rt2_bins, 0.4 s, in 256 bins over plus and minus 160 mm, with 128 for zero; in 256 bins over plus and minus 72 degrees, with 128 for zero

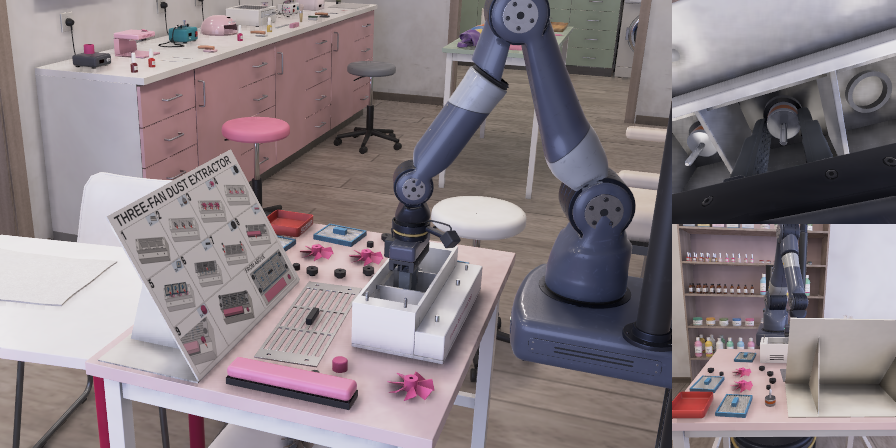R 369 99 40, 0 0 -100, -1 100 0, 30. Base. Camera -3 1469 718, 33 -87 -35, -93 -36 2

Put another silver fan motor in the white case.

0 127 128 123 128 128 128 204 128 128 128
